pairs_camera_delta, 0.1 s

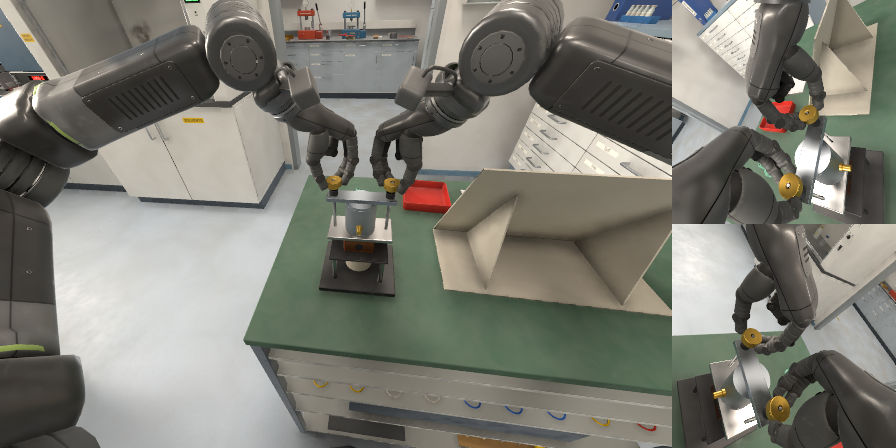R 97 -71 422, 3 75 66, -55 -53 64, 20, tips 13 28 124, 24 64 125, 6 62 124, -9 40 58, -21 40 52. L -4 -78 433, 2 75 66, -82 39 -42, 20, tips 15 -27 124, 24 -63 125, 6 -61 125, -10 -41 58, -21 -41 53. Base. Head 18 37. Camera 463, -3 -75 -66

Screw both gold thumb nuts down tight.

R: position x=-1 y=+0 z=-1 rotation rx=+0.7 ry=+21.8 rz=+19.1 grip=-15 thumb thumb_x=+4 thumb_y=+16 thumb_z=-5 index index_x=-1 index_y=-7 index_z=-2 middle middle_x=+0 middle_y=-5 middle_z=-2 ring ring_x=-1 ring_y=+1 ring_z=-1 little little_x=+0 little_y=+0 little_z=+0 | L: position x=+0 y=+1 z=+0 rotation rx=+0.2 ry=+22.6 rz=+19.8 grip=-14 thumb thumb_x=+0 thumb_y=-16 thumb_z=-4 index index_x=-2 index_y=+10 index_z=-3 middle middle_x=+0 middle_y=+9 middle_z=-3 ring ring_x=-1 ring_y=-1 ring_z=-1 little little_x=+0 little_y=+0 little_z=-1 | base forward=+0 left=+0 turn_left=+0.0
